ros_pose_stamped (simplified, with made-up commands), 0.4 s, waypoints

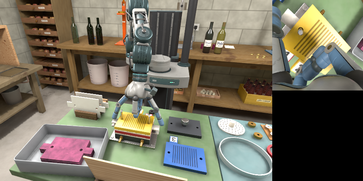R 584 -40 81, 34 0 -94, -2 -100 0, 160, tips 0 -104 153, -23 0 97, 0 93 156, 14 0 130. Base. Camera 1117 77 510, -86 -19 -48, -22 98 1
pose: {position: {x: 0.5844, y: -0.0396, z: 0.0806}, orientation: {x: -0.985, y: 0.009, z: -0.172, w: 0.000}}
gripper: {position: 0.1604}
thumb: {thumb_x: 0.0000, thumb_y: -0.1037, thumb_z: 0.1530}
index: {index_x: -0.0230, index_y: 0.0000, index_z: 0.0971}
middle: {middle_x: 0.0000, middle_y: 0.0930, middle_z: 0.1565}
ring: {ring_x: 0.0144, ring_y: 0.0000, ring_z: 0.1300}
base: {forward: 0.0000, left: 0.0000, turn_left: 0.000}

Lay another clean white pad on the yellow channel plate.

pose: {position: {x: 0.5843, y: -0.0395, z: 0.0817}, orientation: {x: -0.984, y: 0.013, z: -0.176, w: -0.001}}
thumb: {thumb_x: 0.0000, thumb_y: -0.0939, thumb_z: 0.1574}
index: {index_x: -0.0237, index_y: 0.0000, index_z: 0.0984}
middle: {middle_x: 0.0000, middle_y: 0.0921, middle_z: 0.1570}
ring: {ring_x: 0.0167, ring_y: 0.0000, ring_z: 0.1277}
base: {forward: 0.0000, left: 0.0000, turn_left: -0.001}
